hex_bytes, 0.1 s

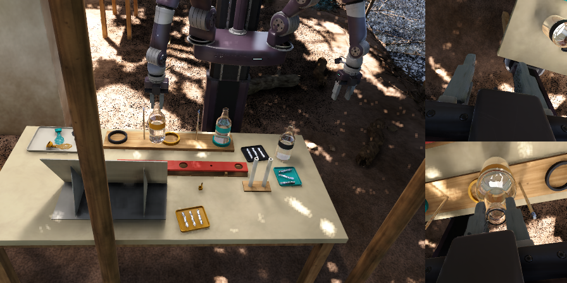R -157 810 1236, 1 100 0, -100 1 -6, 27. L 648 736 1317, 0 100 1, -98 0 -20, 55. Base. Camera 1071, 6 62 78, 100 -10 0

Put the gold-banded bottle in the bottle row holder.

800800800800800800FF48008008008008008006A28027FB800
